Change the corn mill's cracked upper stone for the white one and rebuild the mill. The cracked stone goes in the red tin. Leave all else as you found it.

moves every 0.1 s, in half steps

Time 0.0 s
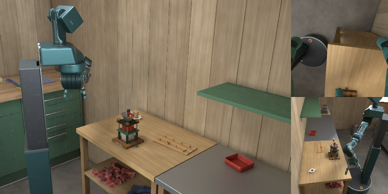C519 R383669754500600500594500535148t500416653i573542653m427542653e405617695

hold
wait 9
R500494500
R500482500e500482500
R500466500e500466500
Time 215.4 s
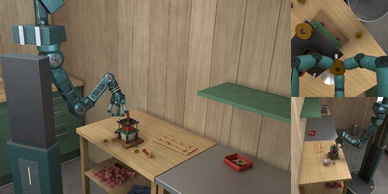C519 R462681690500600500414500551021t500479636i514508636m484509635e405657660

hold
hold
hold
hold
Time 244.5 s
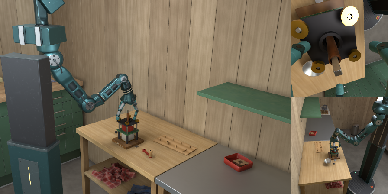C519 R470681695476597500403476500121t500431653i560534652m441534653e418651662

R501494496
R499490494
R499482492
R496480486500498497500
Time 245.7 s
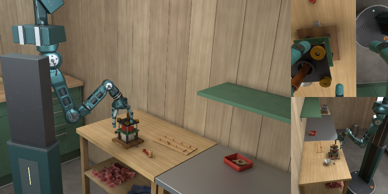C519 R466682672499600500401500487121t500431653i560534652m441534653e399662645

R477516484498500499500
R455506483
R447502494
R452502516t500503500
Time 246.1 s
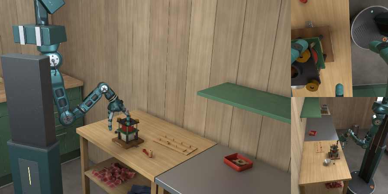C519 R459685668501600500401501487124t500427652i560534652m441534653e391664642

R472500539t500505500
R495500555t500504500
R524502550
R545502527t500497500
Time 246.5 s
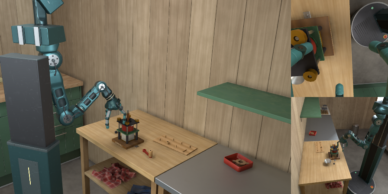C519 R455685674501600500401501488118t500436653i560534652m441534653e392663644

R549502493t500493500
R540500463t500491499
R512500446500502500500t500490499
R484500446
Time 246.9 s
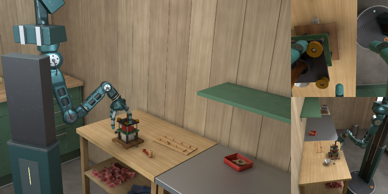C519 R463685672501600500401501485124t500426652i560534652m441534653e395663644

R460500471
R450500502t500505501
R464500533t500505501
R486500550t500506501
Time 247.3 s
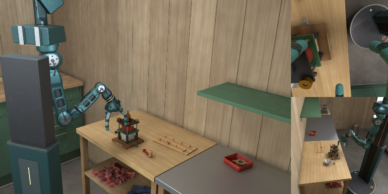C519 R455685669501600500401501488122t500430652i560534652m441534653e389664641

R515502552t500502500
R538502535t500499500
R549500506t500496500
R547500476t500492499
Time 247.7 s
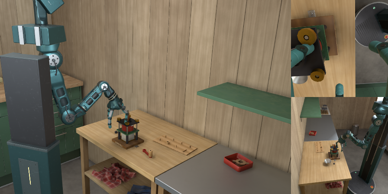C519 R459685677500600500401500486116t500438653i560534652m441534653e394663645

R526500454t500490499
R502500440t500491499
R472498455
R455498483t500504501
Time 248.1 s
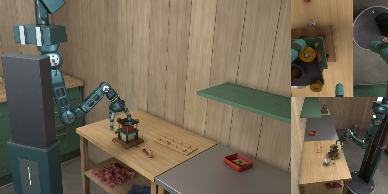C519 R461685669500600500401501486126t500423651i560534652m441534653e393663642

R455500518t500506501
R471500543t500507501
R500500556t500508501
R528504552
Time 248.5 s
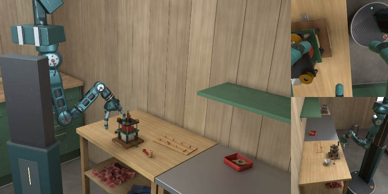C519 R455685673501600500401501488119t500434653i560534652m441534653e390664643

R545502523
R551500494t500493499
R537500463t500491499
R515498446t500489499
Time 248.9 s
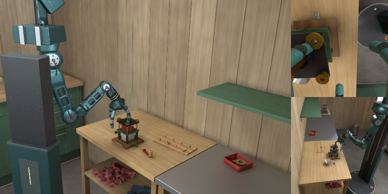C519 R462685677500600501401500484117t500437653i560534652m441534653e396663645

R483500444t500495499
R460498466t500502500
R452500503t500505501
R461500533t500507501
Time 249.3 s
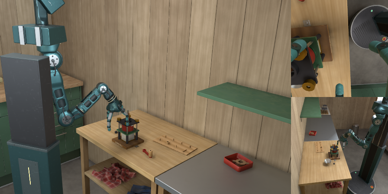C519 R457685668501600500401501487125t500425651i560534652m441534653e390664641

R488500551t500507501
R514502560t500505501
R540504536
R551502507t500495500
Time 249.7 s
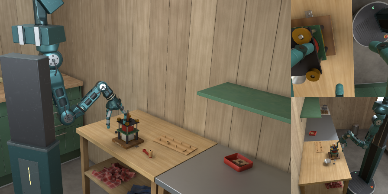C519 R457685677501600500401501487116t500439653i560534652m441534653e393663645

R544500473t500491500
R529498454t500490499
R514500453t500493499
hold
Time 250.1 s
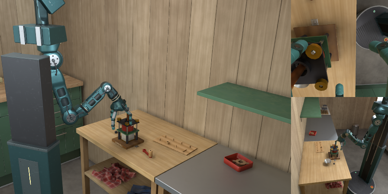C519 R464685671500600500401500485124t500427652i560534652m441534653e396663644

Rt500501500
Rt500503500
R501500506
hold
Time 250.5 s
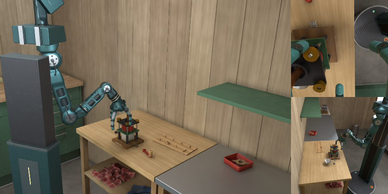C519 R463685671501600500401501486122t500429652i560534652m441534653e395663644

R502500501t500502501
R502500501t500502501
R500500503
Rt500502500
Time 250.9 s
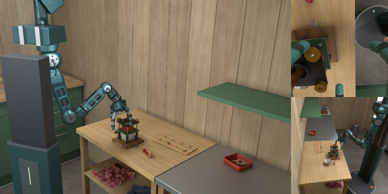C519 R464685671500600500401500486121t500430653i560534652m441534653e396663644

hold
hold
hold
hold
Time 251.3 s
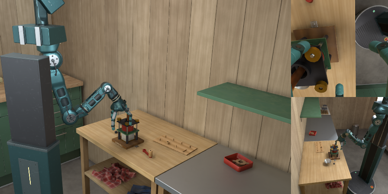C519 R464685671500600500401500487121t500431652i560534652m441534653e396663644

hold
hold
hold
hold
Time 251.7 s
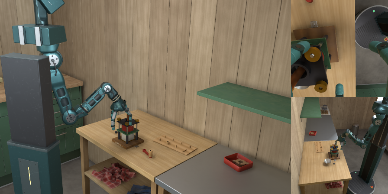C519 R464685671500600500401500487121t500431652i560534652m441534653e396663644

hold
hold
hold
hold
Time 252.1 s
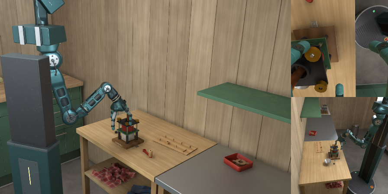C519 R464685671500600500401500487121t500431652i560534652m441534653e396663644

hold
hold
hold
hold
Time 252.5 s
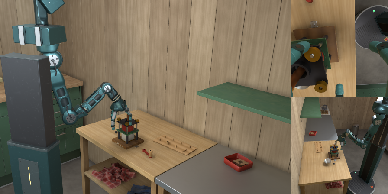C519 R464685671500600500401500487121t500431652i560534652m441534653e396663644

hold
R485500490
R470500484
R460500489
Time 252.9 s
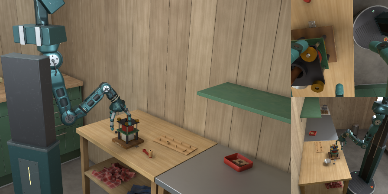C519 R462685669501600500401501487124t500426652i560534652m441534653e393663643

R458500502t500507501
R463500522t500510502
R475498541t500510502
R494500553t500506501
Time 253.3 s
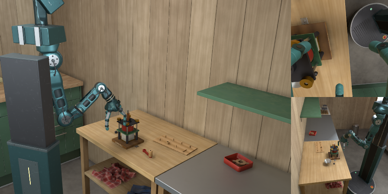C519 R456685669501600500401501489120t500432653i560534652m441534653e390664642

R513502548t500501500
R516502525t500497499
Rt500495499
hold
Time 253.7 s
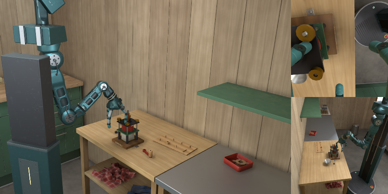C519 R457685678500600500401500486120t500433653i560534652m441534653e392663645

R498498496
hold
hold
R499494504
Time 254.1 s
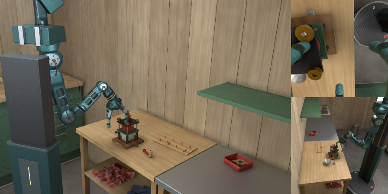C519 R457685677500600500401500486121t500431652i560534652m441534653e392663645

R495490506
R492484507
R488484506
R472492506
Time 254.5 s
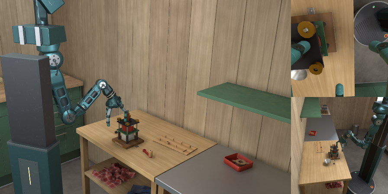C519 R455682679501600500401501486121t500431652i560534652m441534653e393663646

R457502509
R450504509
R453502508
R467508507
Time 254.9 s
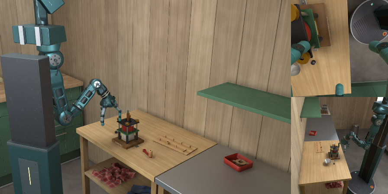C519 R446683680501600500401501486121t500431652i560534652m441534653e387664643

R481514508
R483512528
R483506548
R498500554
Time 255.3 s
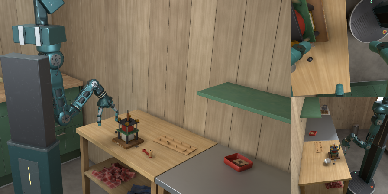C519 R441685685500600500401500487119t500434653i560534652m441534653e386664643

R520500549
R541500525t500494500
R551500500t500492499
R542500469t500491499
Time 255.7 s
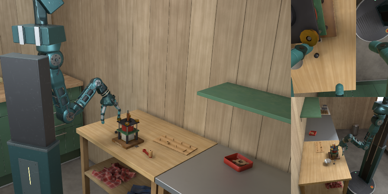C519 R447685692500600500401500485118t500435653i560534652m441534653e391663649

R518500448t500491499
R486500450
R461500469t500501500
R453500501t500504500
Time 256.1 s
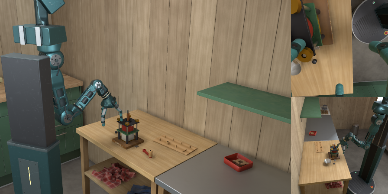C519 R446685683500600500401500486127t500422651i560534652m441534653e388664644

R461500530t500508501
R485498552t500510501
R512500565t500509501
R537504550
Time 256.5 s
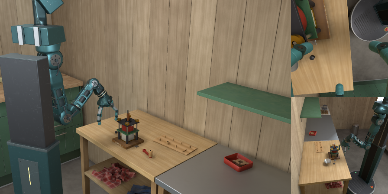C519 R442685689501600500401501489116t500439653i560534652m441534653e388664646

R553504514t500494500
R544502473t500491500
R521498448t500491500
R488498444t500494500
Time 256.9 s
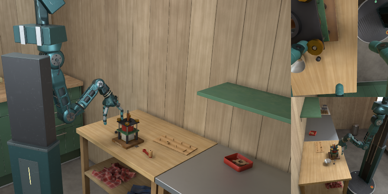C519 R450685688500600500401500486123t500428652i560534652m441534653e391663647

R462498465
R453500498t500504500
R459500529t500507501
R483500550t500509501
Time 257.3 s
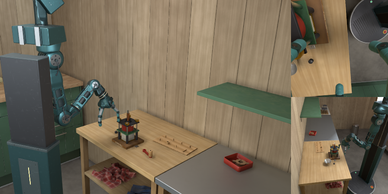C519 R443685683501600499401501488126t500424651i560534652m441534653e386664643

R509500563t500508501
R537504547
R552502515t500495499
R545500475t500492499
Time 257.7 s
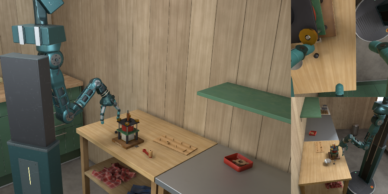C519 R446685692501600500401501487116t500438653i560534652m441534653e391663649

R524498450t500491499
R492498445t500494500
R463498463
R451500494t500504501
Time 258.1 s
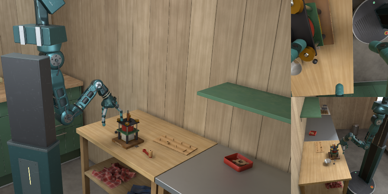C519 R447685683500600500401500486126t500423651i560534652m441534653e388664644

R457500525t500508501
R480500548t500510501
R506500563t500509501
R535502550
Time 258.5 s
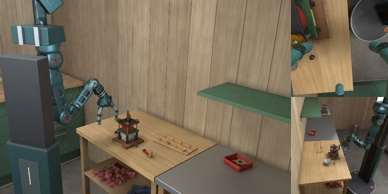C519 R442685689501600500401501489117t500437653i560534652m441534653e388664646

R550502517t500496500
R546500477t500492500
R529500454t500492500
R512498456t500494499
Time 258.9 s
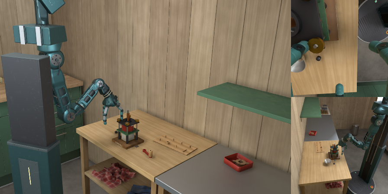C519 R450685689500600500401500485122t500429652i560534652m441534653e391663647

R500498477
Rt500501500
Rt500502500
hold
